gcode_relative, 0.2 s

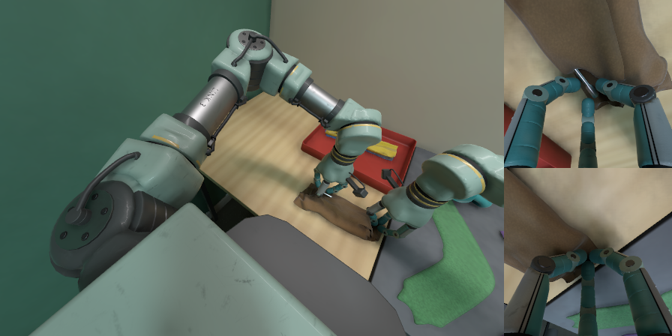R 453 -112 16, 0 0 -100, 26 -97 0, 6, tips 0 -11 146, 9 5 146, -10 6 147. L 456 61 18, 0 0 -100, -100 0 0, 23, tips 0 20 147, 17 -10 147, -17 -10 147. Base. Camera 85 49 482, 49 41 -77, 64 -77 0

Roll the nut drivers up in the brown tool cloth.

T1 G91 G1 X0.0 Y0.0 Z0.0 A0.0 B0.0 C0.0 S6.1
T2 G91 G1 X0.0 Y0.0 Z0.0 A0.0 B0.0 C0.0 S25.2
T2 M100 (thumb) 0.0 1.0 -0.4
